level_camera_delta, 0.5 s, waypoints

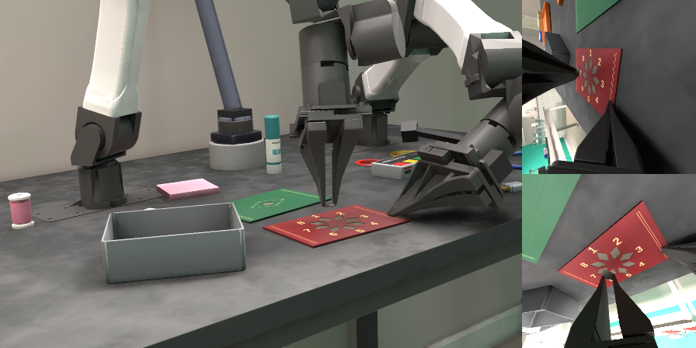R 71 200 792, 0 91 -41, 100 2 4, 11. L 156 226 809, -75 57 -33, 53 82 23, 0. Camera 236, -1 21 98, 100 5 0

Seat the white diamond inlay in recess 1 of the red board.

R501513505501501499496 L500500500500500500500
